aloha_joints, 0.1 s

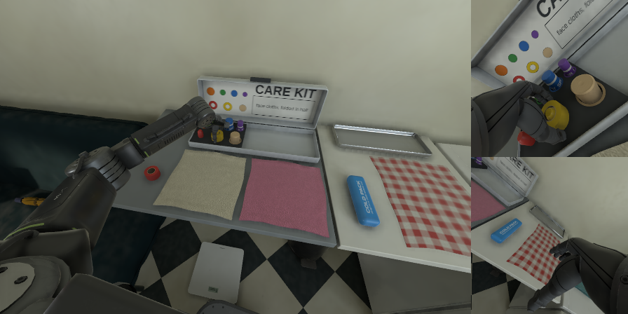R joints -65 69 92 127 88 -80 17, 351 -440 220, 0 0 -100, 100 0 0, 81, tips 13 -10 103, 18 89 104, 3 90 105, -11 90 102, -24 88 86. L joints 60 40 -58 81 40 -66 43, 665 252 45, 6 1 -100, -99 -10 -6, 54, tips 12 -5 105, 20 -72 106, 5 -72 106, -8 -34 48, -18 -34 44. Torso joints 690. Base. Head 16 46. Camera 130 21 512, 67 19 -72, 28 -96 0
[1.056, 0.702, -1.014, 1.412, 0.691, -1.148, 0.743, 0.67, 0.012, -0.005, 0.105, 0.020, -0.072, 0.106, 0.005, -0.072, 0.106, -0.008, -0.034, 0.048, -0.018, -0.034, 0.044, -1.132, 1.208, 1.611, 2.221, 1.538, -1.404, 0.292, 1.00, 0.013, -0.010, 0.103, 0.018, 0.089, 0.104, 0.003, 0.090, 0.105, -0.011, 0.090, 0.102, -0.024, 0.088, 0.086, 0.690, 0.000, 0.000, 0.000, 0.280, 0.802]

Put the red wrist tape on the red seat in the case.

[1.056, 0.702, -1.014, 1.413, 0.691, -1.148, 0.743, 0.70, 0.012, -0.004, 0.105, 0.020, -0.073, 0.106, 0.005, -0.073, 0.106, -0.008, -0.034, 0.052, -0.017, -0.033, 0.047, -1.132, 1.208, 1.611, 2.221, 1.538, -1.404, 0.292, 1.00, 0.013, -0.010, 0.103, 0.018, 0.089, 0.104, 0.003, 0.090, 0.105, -0.011, 0.090, 0.102, -0.024, 0.088, 0.086, 0.690, 0.000, 0.000, 0.000, 0.277, 0.801]
